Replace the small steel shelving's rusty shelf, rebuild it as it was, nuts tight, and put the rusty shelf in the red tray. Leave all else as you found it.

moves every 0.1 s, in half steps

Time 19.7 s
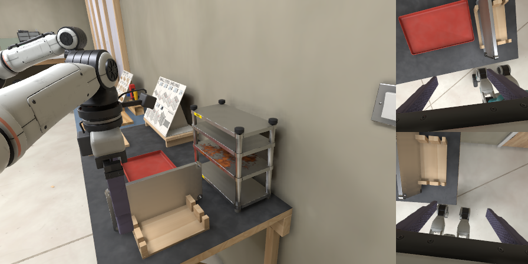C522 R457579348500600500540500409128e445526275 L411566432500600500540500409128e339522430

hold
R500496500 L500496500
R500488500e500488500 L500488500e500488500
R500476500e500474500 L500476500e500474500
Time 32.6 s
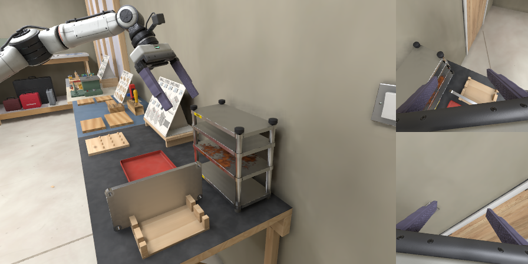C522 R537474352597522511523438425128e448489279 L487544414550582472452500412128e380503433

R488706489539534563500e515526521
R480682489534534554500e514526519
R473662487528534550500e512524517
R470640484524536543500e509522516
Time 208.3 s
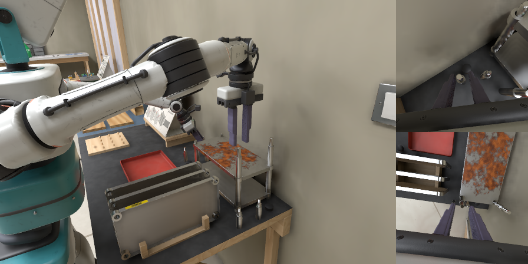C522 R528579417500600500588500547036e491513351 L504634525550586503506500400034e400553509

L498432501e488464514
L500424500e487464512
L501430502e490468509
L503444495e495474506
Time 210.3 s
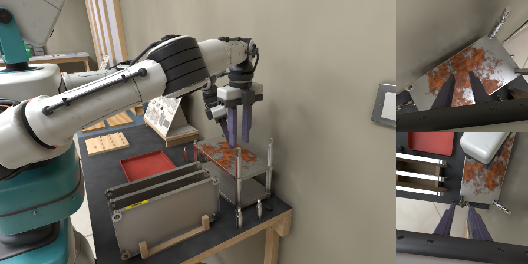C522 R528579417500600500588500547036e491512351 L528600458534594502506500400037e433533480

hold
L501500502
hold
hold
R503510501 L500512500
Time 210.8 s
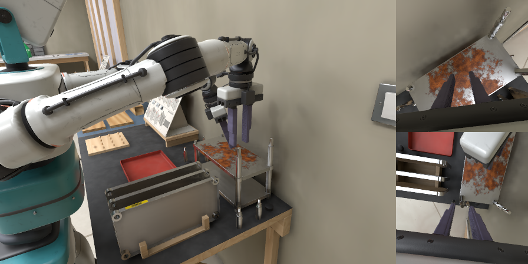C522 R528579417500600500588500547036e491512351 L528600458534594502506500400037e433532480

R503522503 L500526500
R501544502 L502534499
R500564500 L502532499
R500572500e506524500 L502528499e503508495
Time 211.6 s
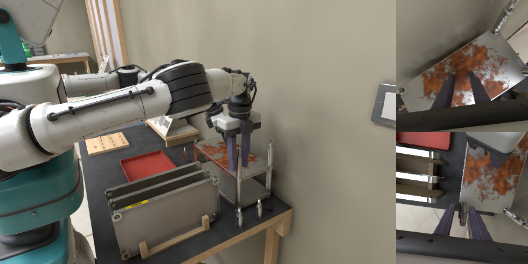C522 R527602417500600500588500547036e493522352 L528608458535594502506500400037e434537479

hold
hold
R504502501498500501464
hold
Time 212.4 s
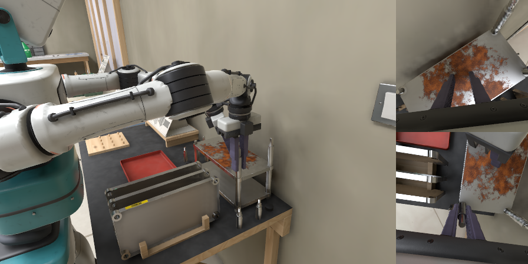C522 R528602417500600500588500547018e493523352 L528608458535594502506500400037e434537479

R503500501
R503490501
R503476501
R503466501
R503474501
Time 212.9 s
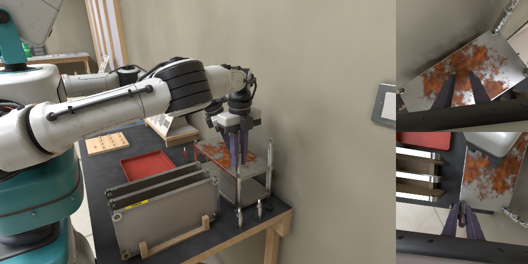C522 R527597417500600500588500547018e493521352 L528608458535594502506500400037e434537479

R504486501
hold
hold
R505504503
R501500504
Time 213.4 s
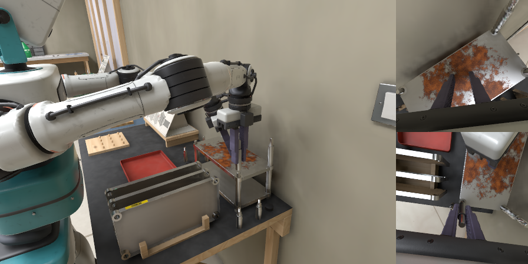C522 R527595417500600500588500547018e493520352 L528608458535594502506500400037e434537479

R485486507
R463470509
R435466514e493462485
R413472517e491460486
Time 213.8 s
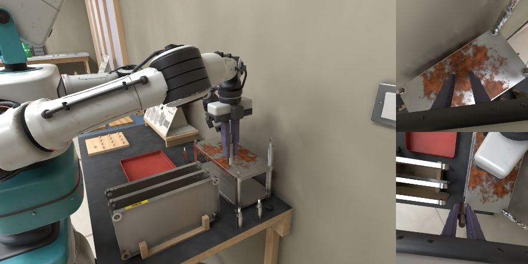C522 R518589419501600500588499547018e492515349 L528608458535594502506500400037e434537479

R400484516e491466490
R398494517e491474497
R398504515e492482502
R398510515e491484511
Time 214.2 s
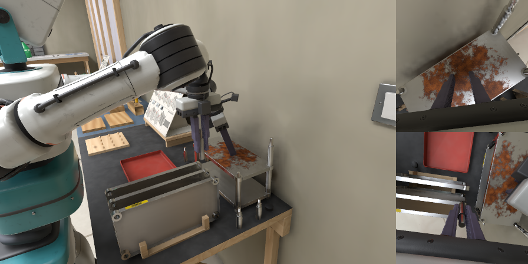C522 R495587422501600500588499547018e490508349 L528608458535594502506500400037e434537479

R399518513e491488518
R399526513e491492524
R401532512e491496530
R404538509e489500537
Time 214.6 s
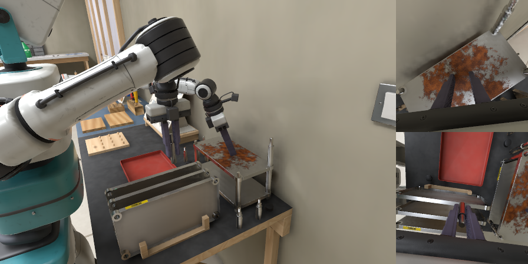C522 R472592425501600500588499547018e488506354 L528608458535594502506500400037e434537479

R406546508e486502542
R410552507e483506547
R413556504
R417562503
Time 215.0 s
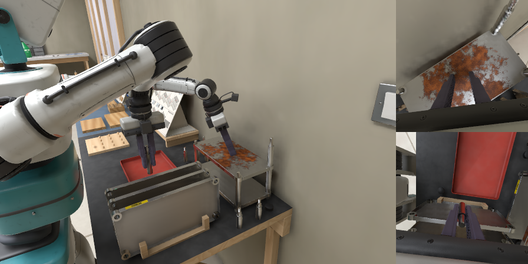C522 R451603426501600499588500547018e484507365 L528608458535594502506500400037e434537479

R423570503
R427576502
R435582501e472534559
R448586500e471538555
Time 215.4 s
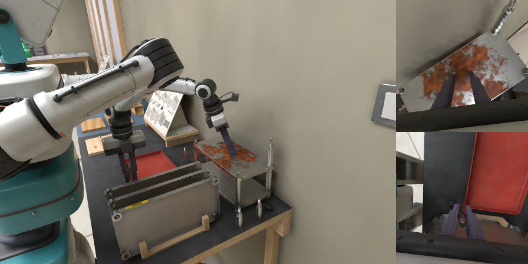C522 R434619426500600499588500547018e478515379 L528608458535594502506500400037e434537479

R466580500e485552538
R484568501e502568518
R494552500e511568503
R501538502e510552497
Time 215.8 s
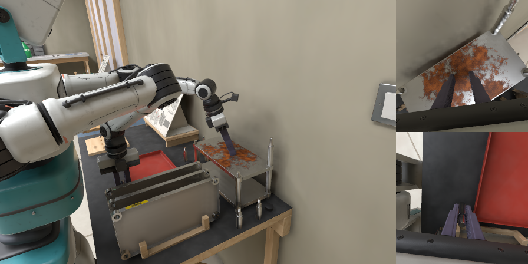C522 R428634426500600499588500547018e477528385 L528608458535594502506500400037e434536479

R504524501e507530496
R504514501500500500516
hold
R503504501
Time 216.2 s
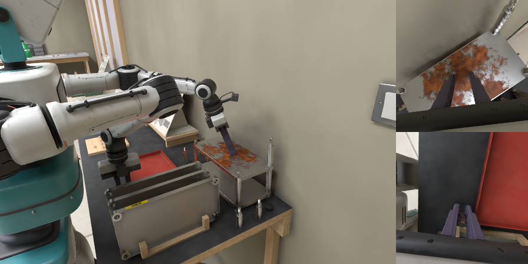C522 R428638426500600500588500547018e478533384 L528608458535594502506500400037e434536479

hold
hold
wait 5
R505504503
hold
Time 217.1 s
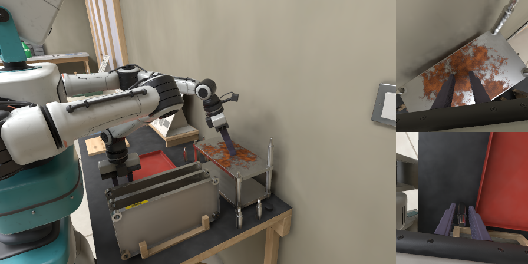C522 R429638426500600500588500547034e478533384 L528608458535594502506500400037e434536479

R504502501
hold
hold
R503480501
R503456501
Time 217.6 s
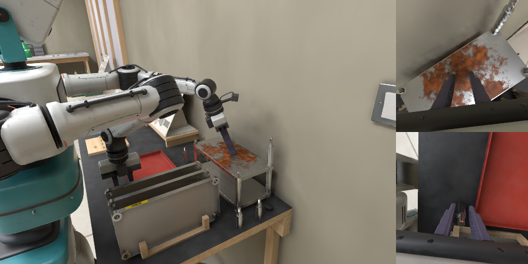C522 R429636426500600500588500547034e478532384 L528608458535594502506500400037e434536479

R504436501
R504426501
R503432501
R507444502500502500500e503462484
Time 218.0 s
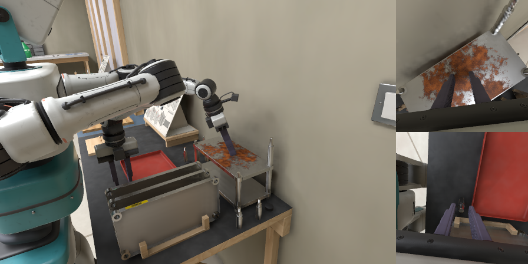C522 R429621426500600500588500547034e480523380 L528608458535594502506500400037e434536479

R531446505506512500500e515462466
R559444507510522499500e527462446
R584450507511526501500e533468431
R597460510511526501500
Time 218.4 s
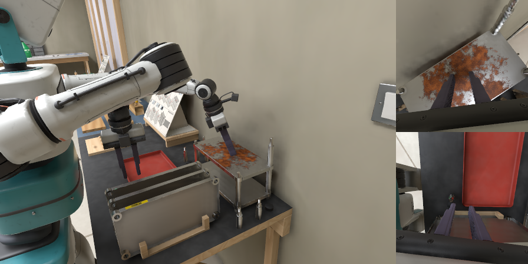C522 R440609427501600507594496534034e485515369 L528608458535594502506500400037e434537479

R604468510513524500500
R607472508512524498500
R607474508510524499500
R607474508510522499500e514492443
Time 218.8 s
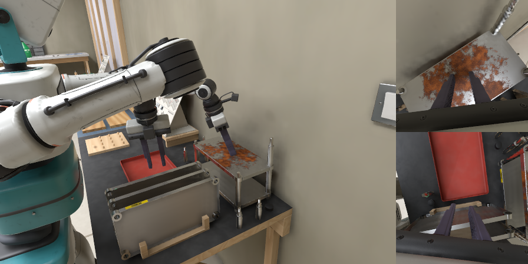C522 R463601429504599516599494515034e491514353 L528608458535594502506500400037e434537479

R607474507512522498500
R607474507512524498500
R607476508510524499500
R607474508510524499500e504500465
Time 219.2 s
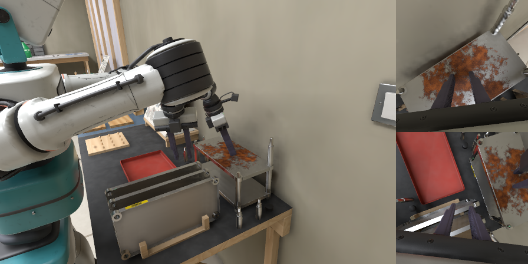C522 R486595430508597523600492497034e493514342 L528608458535594502506500400037e434537479

R607474507512524498500e502498472
R607472507511524496500
R609472508512524498500
R607472508512524498500
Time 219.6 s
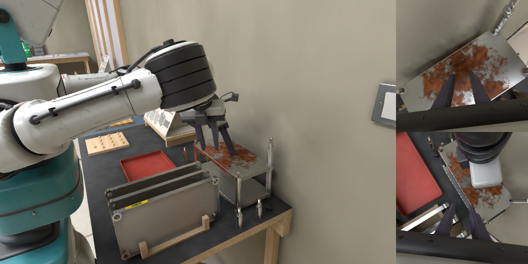C522 R509588431514594530597492478034e494515337 L528608458535594502506500400037e434537479

R607474508514526498500e501502496
R607474508514526498500
R610474510512526498500
R610478512512526498500
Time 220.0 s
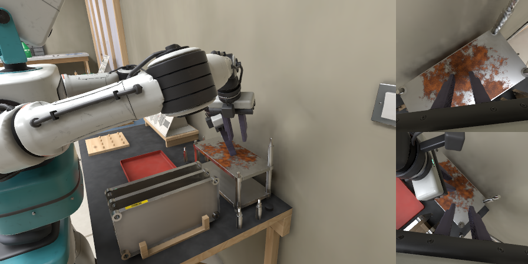C522 R532581432521591535591495459034e494516338 L528608458535594502506500400037e434537479

R609482514514526498500
R607488515512524498500e497510539
R595492515510520499500
R576498514508516500500
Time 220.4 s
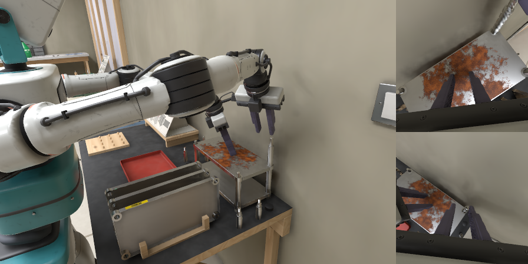C522 R554577435528588539582499443034e494520346 L528608458535594502506500400037e434537479

R544504507
R516504505501502497500
hold
hold
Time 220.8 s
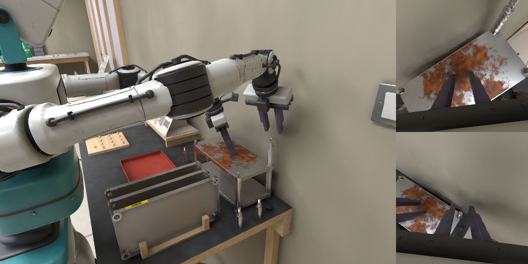C522 R559577435530587540580500440034e494521349 L528608458535594502506500400037e434537479

hold
hold
R505506503
R506508505
hold
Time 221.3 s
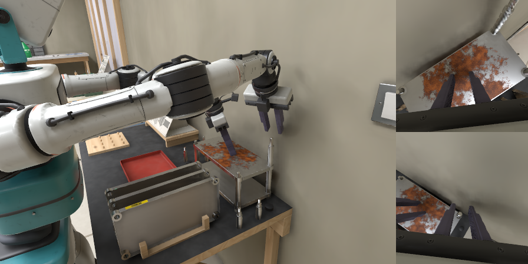C522 R560577436530587540580499440034e494522349 L528608458535594502506500400037e434537479

hold
hold
R503514501
R503528501
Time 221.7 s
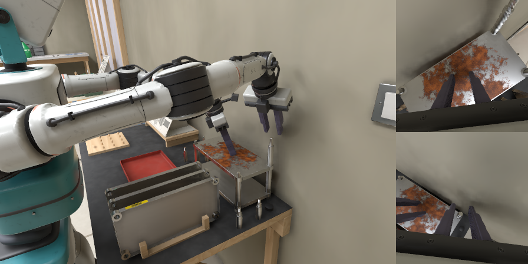C522 R559579436530587540580499440034e494522349 L528608458535594502506500400037e434537479

R504550501
R504568501
R504576501
R504574501
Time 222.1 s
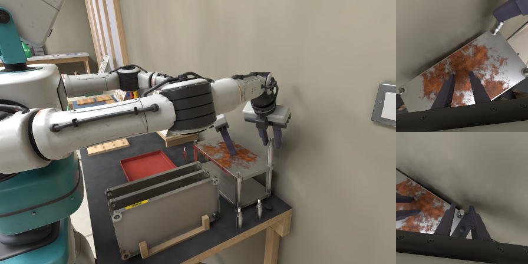C522 R559593436530587540580499440034e495528349 L528608458535594502506500400037e434537479

R504564501e503526501
R503550501e501514504
R503528503
hold
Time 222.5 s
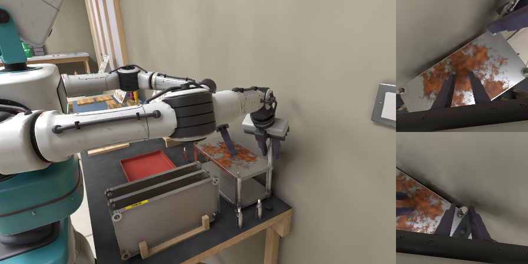C522 R559601436530586540580500440034e495532349 L528608458535594502506500400037e434537479

hold
R503504501501500502466
hold
R504506501
R504506501
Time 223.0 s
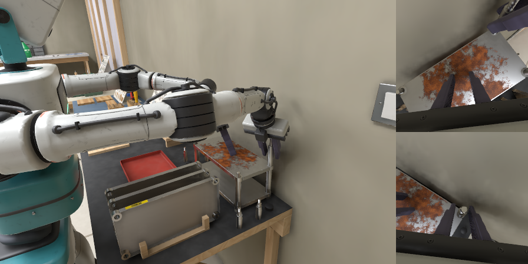C522 R559601436530586540580500440028e495532349 L528608458535594502506500400037e434537479

hold
hold
R504502501
R504492501
R504478501
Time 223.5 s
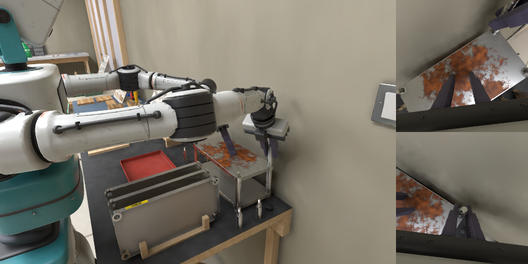C522 R559600436530586540580500440018e495532349 L528608458535594502506500400037e434537479

R504466501
R504472501
R505488503
hold
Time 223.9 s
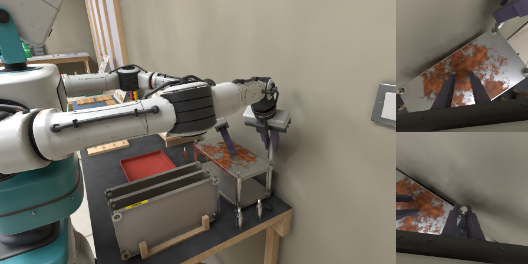C522 R560594436530587540580500440018e495529349 L528608458535594502506500400037e434537479

R503504501
hold
hold
R491498486 L501516502
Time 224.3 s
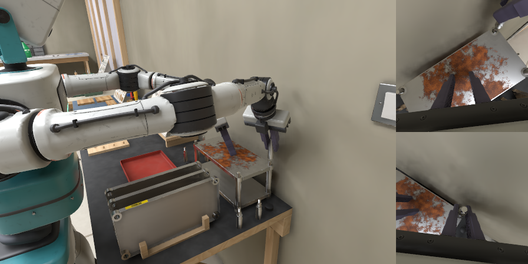C522 R559594435530587540580500440018e495529349 L528608458535594502506500400037e434537479

R478496469 L500502500
R459506450500500500500 L498488501
R442522436500500500500e501478410 L496474501501504497500
R437530432 L492468500507516487500
